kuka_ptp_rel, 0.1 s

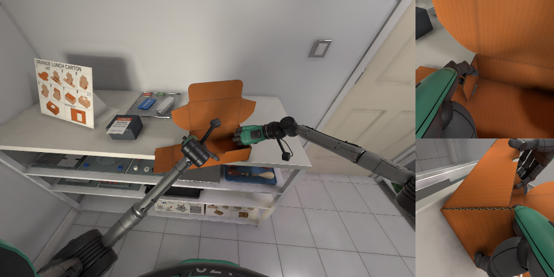R joints 61 42 -77 73 118 -40 -116, 585 -122 930, 60 20 -78, -28 96 3, 8, tips 15 36 123, 21 58 124, 4 60 124, -13 57 122, -27 60 109. L joints 18 12 -39 108 -15 -83 100, 506 44 958, 39 -40 -83, -67 -74 4, 96, tips 14 35 108, 21 -122 113, 4 -128 112, -12 -124 110, -29 -120 90. Torso joints 364. Base. Head 3 43. Camera 92 4 1426, 71 4 -70, 6 -100 0

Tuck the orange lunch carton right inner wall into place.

R: PTP_REL {A1 -0.52, A2 -0.74, A3 0.34, A4 -1.22, A5 0.21, A6 -0.14, A7 -0.90}
R: GRIP(0.0)
L: PTP_REL {A1 0.13, A2 -0.10, A3 0.00, A4 -0.24, A5 0.03, A6 0.04, A7 -0.02}
